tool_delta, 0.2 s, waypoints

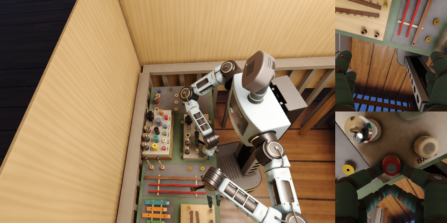R 102 1290 455, -1 100 0, 54 1 84, 14, tips 18 -14 128, 19 16 129, -19 3 126, -19 -6 127. L 72 1057 198, 0 100 0, -19 0 98, 112, tips 19 66 131, 19 -66 131, -19 -66 131, -19 66 131. Base. Camera 2176, -10 85 51, 99 12 0

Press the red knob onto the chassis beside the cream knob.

R505500494499499501486t500509497i500486495m500490495r500511495 L502500500500500500500 B500500500
